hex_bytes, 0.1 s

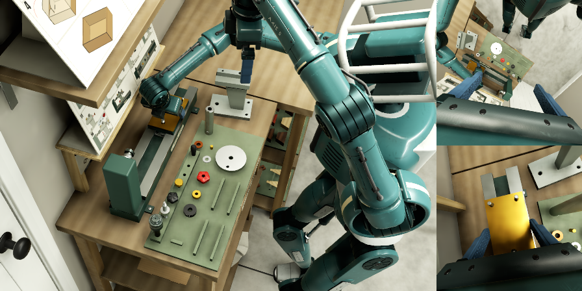R -110 1235 1040, 14 90 42, 95 0 -31, 84. L 83 761 794, 0 100 0, 3 0 -100, 110. Base. Camera 1324, 3 80 59, 100 -4 0

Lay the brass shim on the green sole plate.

80080080080080080023E800800800800800800000800800800
